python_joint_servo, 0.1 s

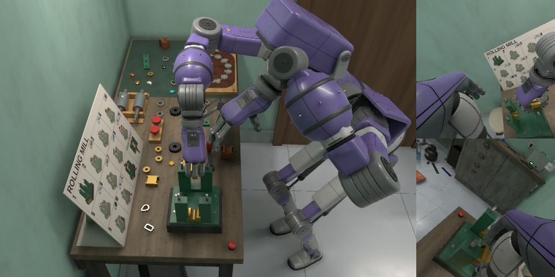R joints 137 23 -97 93 103 -56 -3, 523 55 175, -2 -9 -100, 32 94 -9, 28, tips 15 26 124, 21 69 125, 4 69 125, -12 68 122. L joints 157 49 -73 111 92 -104 63, 459 158 400, 0 0 -100, -100 0 0, 96, tips 15 12 123, 21 -106 124, 4 -106 125, -13 -107 122. Torso joints 311. Base. Camera 739 738 1095, -23 -63 -74, -94 35 -1
right.servo_j([2.396, 0.404, -1.687, 1.618, 1.805, -0.985, -0.058])
right.gripper.move(0.028)
right.move_thumb(0.015, 0.026, 0.124)
right.move_index(0.021, 0.069, 0.125)
right.move_middle(0.004, 0.069, 0.125)
right.move_ring(-0.012, 0.068, 0.122)
left.servo_j([2.733, 0.847, -1.275, 1.940, 1.611, -1.812, 1.092])
left.gripper.move(0.096)
left.move_thumb(0.015, 0.012, 0.123)
left.move_index(0.021, -0.106, 0.124)
left.move_middle(0.004, -0.106, 0.125)
left.move_ring(-0.013, -0.107, 0.122)
torso.move(0.311)
base.move(0.000, 0.000, 0.000)

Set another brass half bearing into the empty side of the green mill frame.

right.servo_j([2.393, 0.404, -1.688, 1.620, 1.801, -0.982, -0.058])
right.gripper.move(0.013)
right.move_thumb(0.015, 0.048, 0.117)
right.move_index(0.020, 0.054, 0.121)
right.move_middle(0.004, 0.063, 0.122)
right.move_ring(-0.012, 0.064, 0.121)
